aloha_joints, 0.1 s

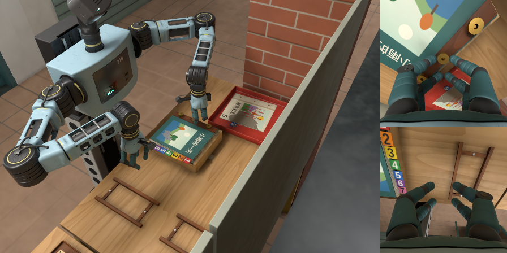R joints 95 66 -89 136 -84 93 -24, 341 -199 150, 0 0 -100, 8 -100 0, 31, tips 19 -24 131, 19 23 131, -19 24 131, -19 -23 131. L joints 92 47 -97 119 -91 84 -159, 400 139 94, -1 0 -100, -63 77 0, 22, tips 19 18 131, 19 -20 131, -19 -8 128, -19 9 128. Torso joints 674. Base. Camera 901 -709 1048, -38 59 -71, 86 50 -5
[1.610, 0.825, -1.700, 2.076, -1.592, 1.467, -2.778, 0.19, 0.019, 0.018, 0.131, 0.019, -0.020, 0.131, -0.019, -0.008, 0.128, -0.019, 0.009, 0.128, 1.661, 1.149, -1.549, 2.368, -1.473, 1.616, -0.425, 0.28, 0.019, -0.024, 0.131, 0.019, 0.023, 0.131, -0.019, 0.024, 0.131, -0.019, -0.023, 0.131, 0.674, 0.000, 0.000, 0.000]

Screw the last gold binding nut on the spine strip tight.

[1.601, 0.855, -1.690, 2.111, -1.600, 1.473, -2.318, 0.32, 0.019, 0.025, 0.131, 0.019, -0.026, 0.131, -0.019, -0.023, 0.130, -0.019, 0.023, 0.130, 1.661, 1.149, -1.549, 2.369, -1.473, 1.617, -0.425, 0.28, 0.019, -0.024, 0.131, 0.019, 0.023, 0.131, -0.019, 0.023, 0.131, -0.019, -0.023, 0.131, 0.674, 0.000, 0.000, 0.000]
